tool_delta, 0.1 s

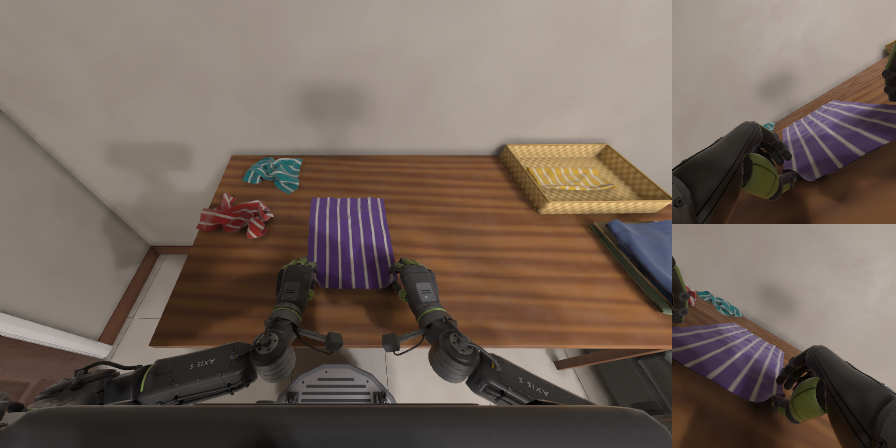R 148 562 269, -17 82 54, -2 -55 83, 16, tips 15 31 125, 21 62 126, 4 63 126, -13 62 122, -27 65 110. L -59 560 270, 16 82 55, -1 56 -83, 16, tips 15 -31 124, 21 -62 125, 4 -63 126, -12 -63 121, -28 -65 109. Base. Head 0 52. Camera 1354, 0 79 62, 100 0 0

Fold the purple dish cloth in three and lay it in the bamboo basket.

R502502490500500500501t500500500i500501499m500501500r500500500l500500500 L502498490500500500499t500500500i500499500m500499500r500500501l500500500 E501500
